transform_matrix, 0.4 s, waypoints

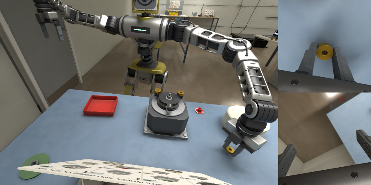R 350 -420 332, 0 0 -100, 7 100 0, 110. L 461 539 28, 0 -1 -100, 69 72 -1, 28. Base. Camera 870 303 498, -76 -30 -57, -38 92 2
right matrix: -0.997 0.073 0.004 0.350 0.073 0.997 0.001 -0.420 -0.004 0.001 -1.000 0.332; gripper: 0.110
left matrix: -0.724 0.690 0.001 0.461 0.690 0.724 -0.009 0.539 -0.006 -0.006 -1.000 0.028; gripper: 0.028
base: 0.000 0.000 0.000

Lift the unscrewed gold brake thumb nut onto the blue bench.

left matrix: -0.722 0.692 -0.001 0.461 0.692 0.722 -0.007 0.539 -0.005 -0.006 -1.000 0.014; gripper: 0.044
